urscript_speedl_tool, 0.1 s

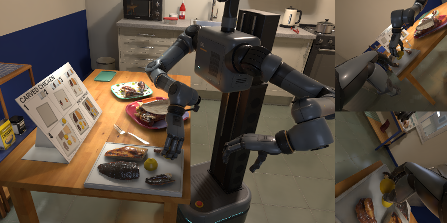R 35 570 743, -31 95 -7, 15 -3 -99, 41, tips 18 18 123, 26 77 125, 6 73 124, -15 69 121. L 248 491 603, -28 95 11, 89 30 -34, 68, tips 17 -4 124, 27 -89 125, 6 -89 124, -16 -89 121. Base. Camera 1411, 2 48 88, 100 -5 0

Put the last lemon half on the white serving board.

speedl(in_tool([0.045, 0.024, 0.092, 0.00, 0.00, 0.00]), a=5) # right
rq_move(185) # right
set_thumb([0.000, 0.000, 0.000]) # right
set_index([0.000, 0.000, 0.000]) # right
set_middle([0.000, 0.000, 0.000]) # right
set_ring([0.000, 0.000, 0.000]) # right
speedl(in_tool([0.000, 0.000, 0.000, 0.00, 0.00, 0.00]), a=5) # left
rq_move(74) # left
set_thumb([0.000, 0.000, 0.000]) # left
set_index([0.000, 0.000, 0.000]) # left
set_middle([0.000, 0.000, 0.000]) # left
set_ring([0.000, 0.000, 0.000]) # left
set_base([0.000, 0.000, 0.00])
